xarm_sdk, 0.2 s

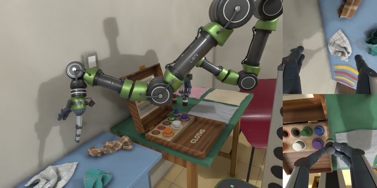R 393 43 931, 0 -1 -100, 13 -99 1, 13, tips 0 -16 145, 12 15 146, -12 15 146. L 532 686 973, 33 34 -88, -94 6 -33, 126, tips 0 75 145, 12 -74 147, -12 -74 147. Base. Camera -220 948 1357, 69 -63 -34, -70 -71 -10
right.set_servo_cartesian([393.1, 43.4, 930.9, 179.5, -0.1, 7.7])
right.set_gripper_position(90)
right.move_thumb(0.0, -15.5, 145.0)
right.move_index(11.5, 15.4, 146.4)
right.move_middle(-11.5, 14.5, 146.3)
left.set_servo_cartesian([532.0, 686.0, 972.9, -159.2, 20.1, -86.4])
left.set_gripper_position(850)
left.move_thumb(0.0, 75.2, 145.4)
left.move_index(11.5, -74.1, 146.5)
left.move_middle(-11.5, -74.1, 146.5)
base.move(0.0, 0.0, 0.0)

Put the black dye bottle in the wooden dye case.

right.set_servo_cartesian([386.3, 94.5, 932.3, 179.9, -0.1, 8.9])
right.set_gripper_position(2)
right.move_thumb(0.0, -5.6, 141.2)
right.move_index(11.5, 6.8, 143.5)
right.move_middle(-11.5, 5.9, 142.7)
left.set_servo_cartesian([532.1, 686.0, 972.8, -159.1, 20.2, -86.3])
